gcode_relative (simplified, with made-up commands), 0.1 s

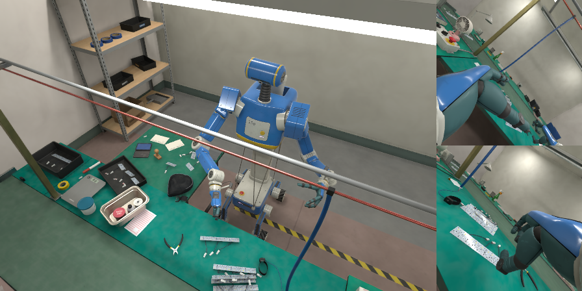R 705 32 863, 44 21 -87, 79 37 49, 29, tips 16 16 107, 16 77 108, 6 44 74. L 443 392 989, 58 -81 10, -81 -58 5, 96, tips 15 12 123, 21 -106 124, 4 -106 125. Base. Camera 1356 395 2045, -65 -36 -67, -48 88 0

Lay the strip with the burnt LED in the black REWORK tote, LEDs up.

T1 G91 G1 X4.1 Y3.3 Z-12.6 A-0.4 B0.6 C-0.1 S29.2
